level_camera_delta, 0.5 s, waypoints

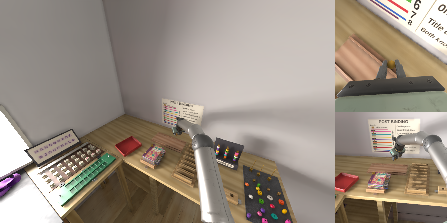R 84 676 850, -12 87 48, 97 -1 25, 22. Base. Camera 736, 0 46 89, 100 0 0

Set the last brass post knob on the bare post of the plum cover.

R365465370497437495478 B500500500
